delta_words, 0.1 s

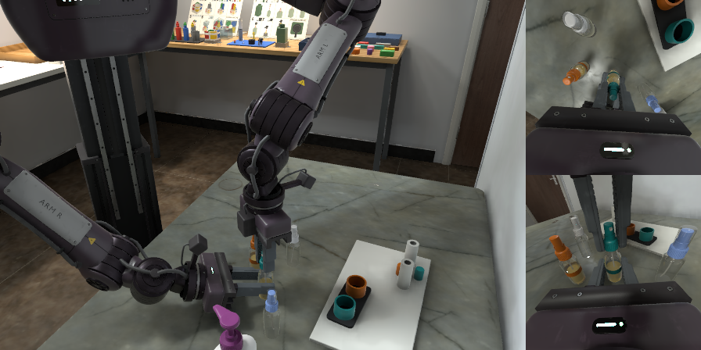R -4 538 572, 93 26 26, 27 0 -96, 28. L -2 487 572, 0 100 0, 43 0 -90, 19. Base. Camera 573, -1 47 88, 100 1 0

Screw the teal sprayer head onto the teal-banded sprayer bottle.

R right 0 tipaway 0 close 8 L down 2 cw 1 close 10 B500500500
